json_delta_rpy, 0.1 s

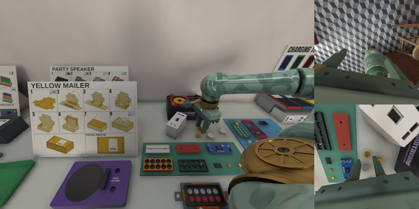R 321 -463 883, 1 0 -100, 88 -48 1, 34. L 239 479 958, 1 0 -100, 57 -82 1, 110. Base. Head -44 34. Camera 188 -62 1261, 60 -58 -56, -69 -72 0

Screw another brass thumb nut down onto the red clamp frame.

{"right": {"position": {"x": -0.6, "y": 0.2, "z": -4.0}, "rotation": {"roll": 0.0, "pitch": 0.0, "yaw": 0.1}}}
